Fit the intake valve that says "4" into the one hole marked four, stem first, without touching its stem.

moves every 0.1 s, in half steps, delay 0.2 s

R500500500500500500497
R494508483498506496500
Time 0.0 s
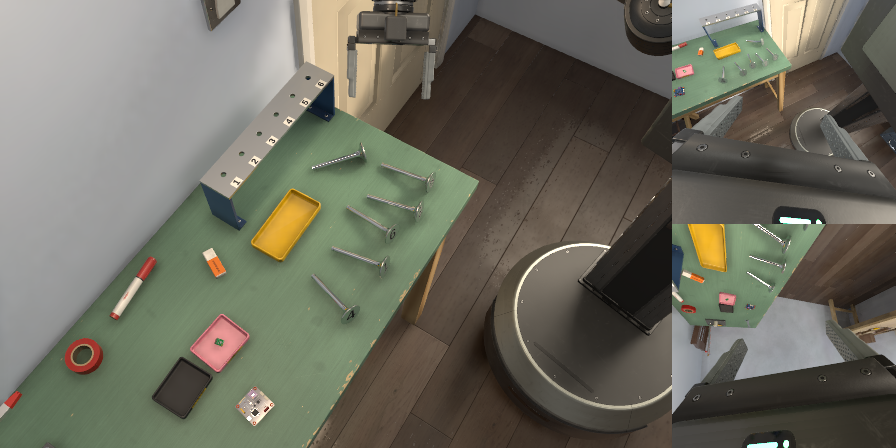C562 R521697416496568426600507502110e576639507 L613674314467564569594514532110e690654244

R482520458493516490495
R475532434490524483500
R468536420488530479497
R468536415490534480500
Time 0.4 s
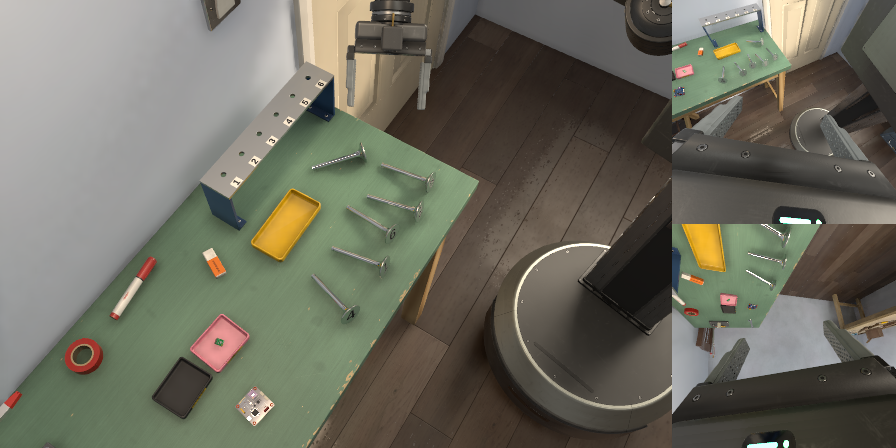C562 R518701409494565424600500492104e570644505 L613674314467564569594514532110e690654244

R470532415492536479497
R476530418497536479500
R477528420499536480497
R479526424501538484500
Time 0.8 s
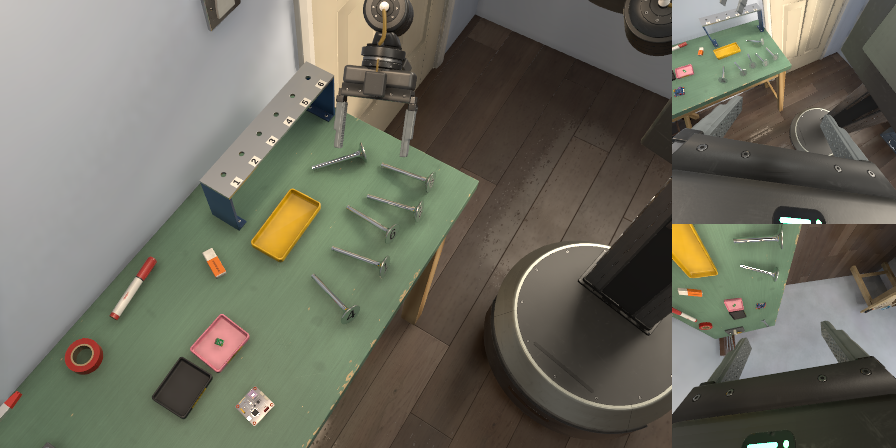C562 R512708392485563424594485469098e557655497 L613674314467564569594514532110e690654244

R480526427502538486500
R483526433505540487500
R485526436506540486495
R487524440507540488500
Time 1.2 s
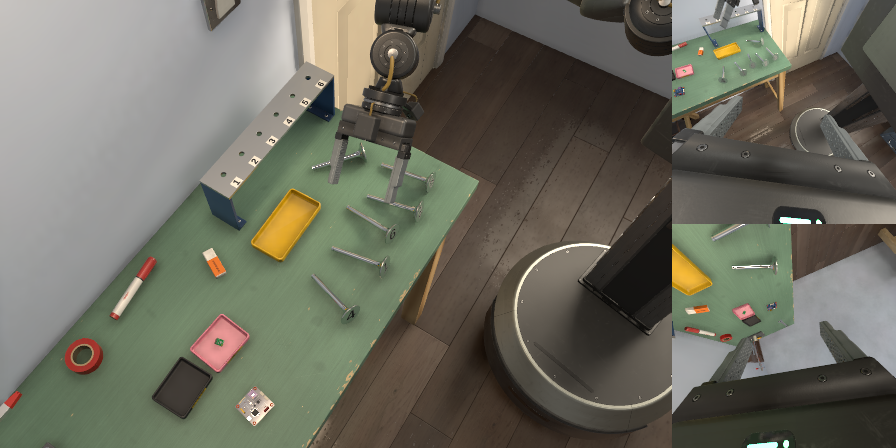C562 R508714377472566430580475445095e545668485 L613674314467564569594514532110e690654244

R488524443508540489497
R490524447508540494500e451534395
R492526451508540494497e457520388
R493526454510540493500e460502384
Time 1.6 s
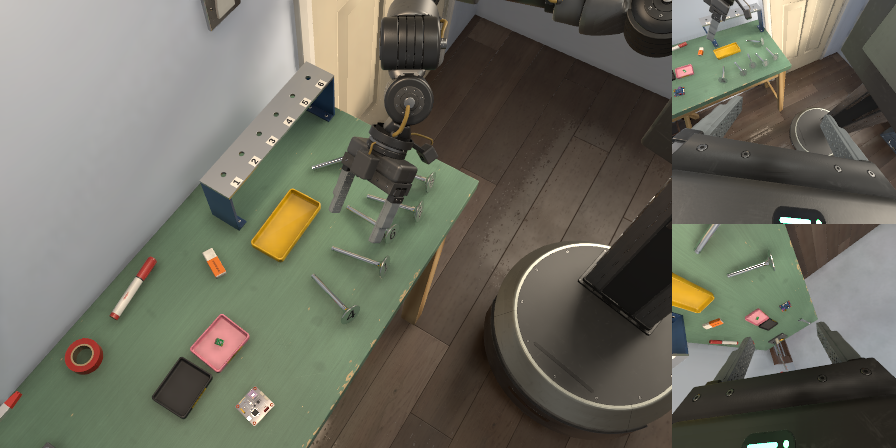C562 R506719365460572443559473424087e535677465 L613674314467564569594514532110e690654244

R494526456511540495497e464486380
R496526460512540497500e470470379
R500528462510540497497e477446382
R501530466510540497500e485424381
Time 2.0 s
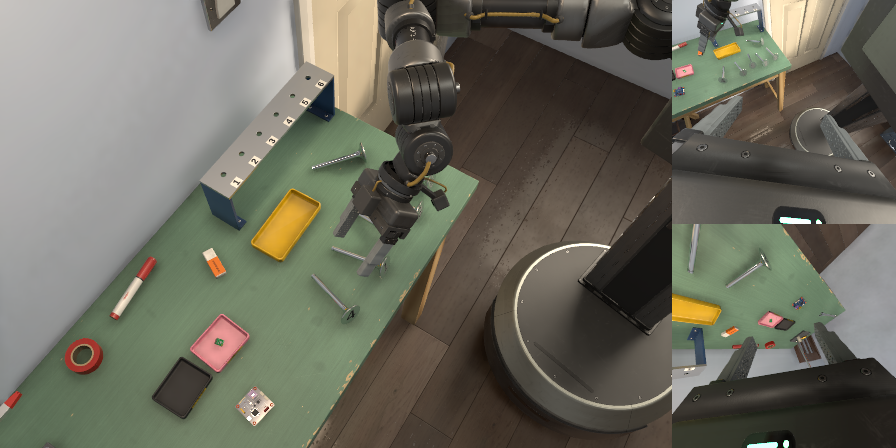C562 R504724356449577461534476409081e527676441 L613674314467564569594514532110e690654244

R501528470510542497497e495418374
R502528472510542497500e507420368
R504530476510542497497e519434373
R505532478509542500500e528454373
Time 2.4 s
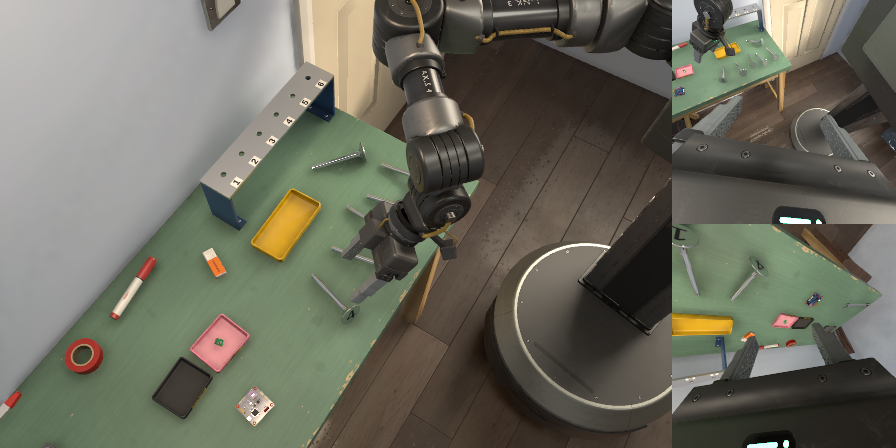C562 R505730349442579481506482402075e526660416 L613674314467564569594514532110e690654244

R506534480509540500497e534472382
R509536482509540500500e539486388
R510534484507542501500e544494394
R512534488507542501500e546506402
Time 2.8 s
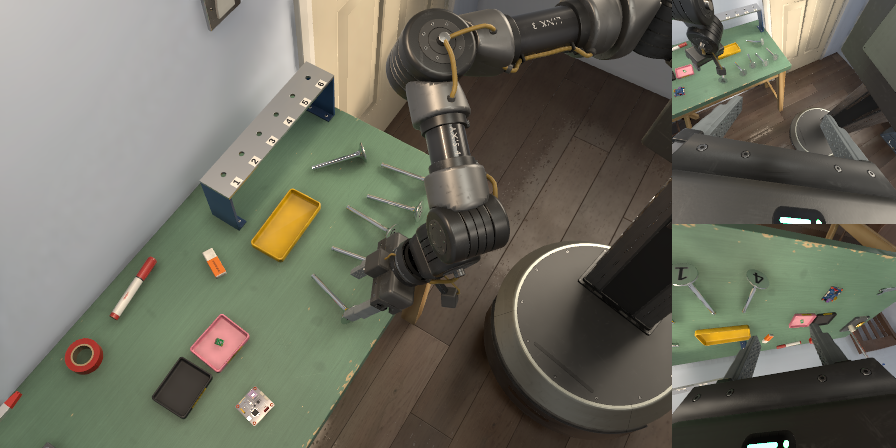C562 R506737345440580504478488403069e533654392 L613674314467564569594514532110e690654244

R512534488505540502495e549514408
R514538491505540502500e549526417
R514538493505540502497e551532422
R515538495507540501500e557536424
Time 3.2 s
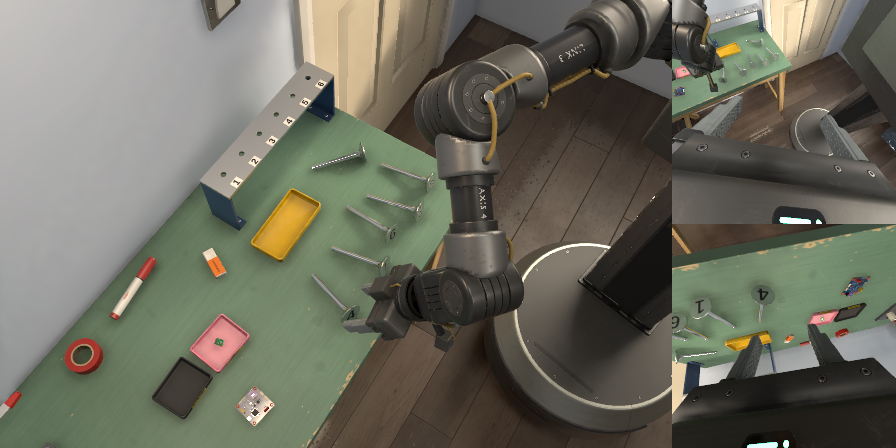C562 R508745342443578524451491414064e543656373 L613674313467564569594514532110e690654244

R516538497506540504497e558544427
R516538497504536505500e556552437
R516542497504532503500e556560446
R513532498503520501500
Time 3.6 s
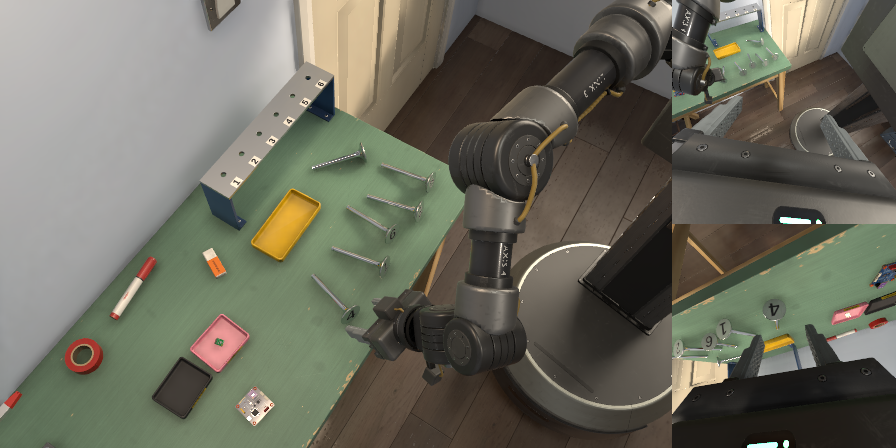C562 R511753341451576543428493430058e555665359 L613674313467564569594514532110e690654244

R506516499
R500502500500502500500
hold
hold
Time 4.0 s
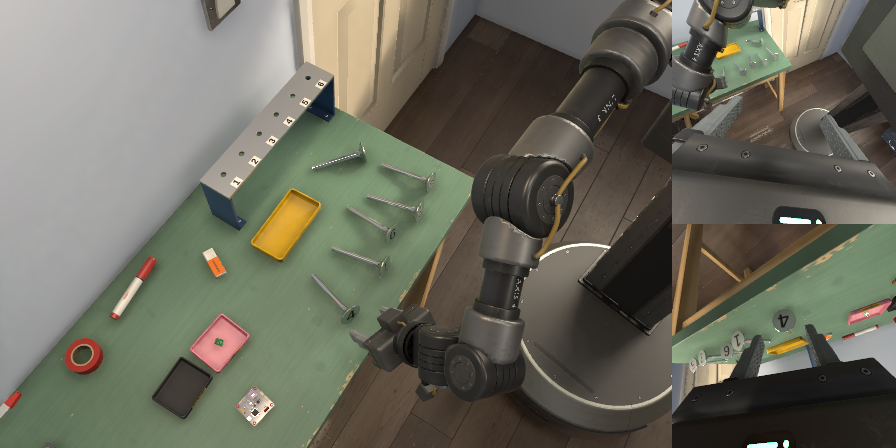C562 R512757341455575548422493437058e560671354 L613674313467564569594514532110e690654244

R487520515
R475540530
R467550538
R468548535
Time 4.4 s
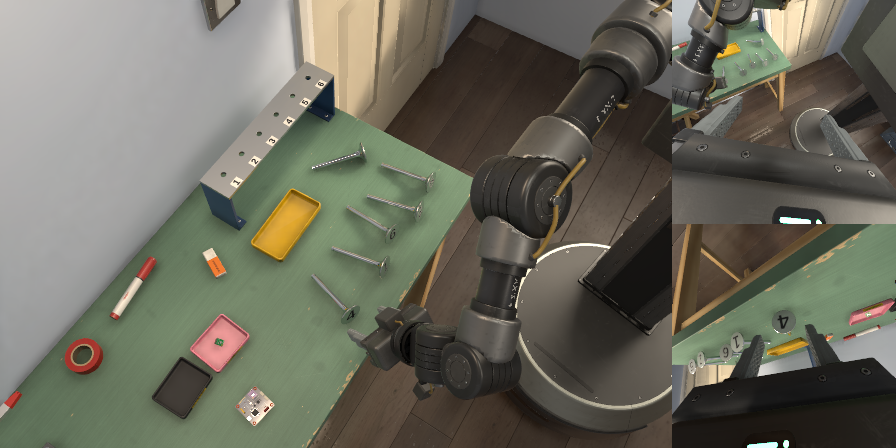C562 R510761344455575548422494438058e559674356 L613674313467564569594514532110e690654244

R475540527
R483530519
R491516509
R497504504
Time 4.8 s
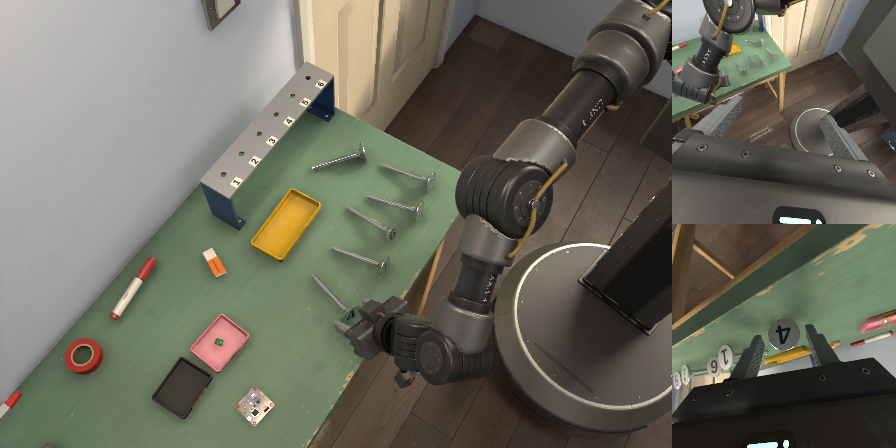C562 R505769350455575548422494438058e556681359 L613674314467564569594514532110e690654244

hold
R500500500500502500460
R500500500500502500460
R500500500500500500460
